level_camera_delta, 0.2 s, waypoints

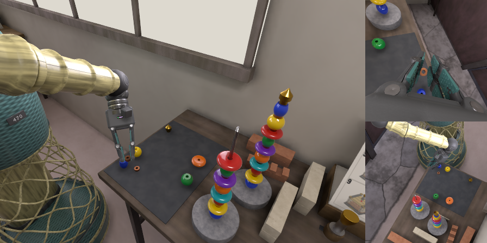R -162 474 432, 20 75 -63, -95 0 -31, 18. Camera 605, 2 61 79, 100 -3 0

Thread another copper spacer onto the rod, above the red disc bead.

R519452491500493500494
